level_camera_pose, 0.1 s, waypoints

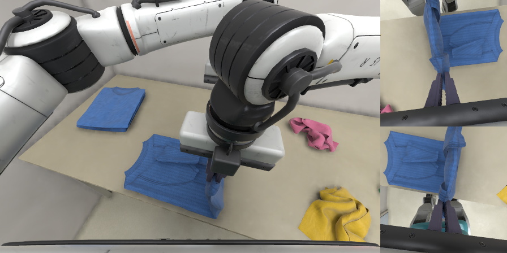R 53 307 114, 0 100 0, 97 0 -24, 7. L 99 307 300, -1 100 -1, -97 0 25, 8. Base. Head 0 50. Camera 1369, 0 77 64, 100 0 0
R513577279500600500597500476007 L525577325499600499403500525008 B500500500 E500500

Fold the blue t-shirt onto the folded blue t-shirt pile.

R515577278500600500596500472006 L528577324500600500404500528005 B500500515 E499499
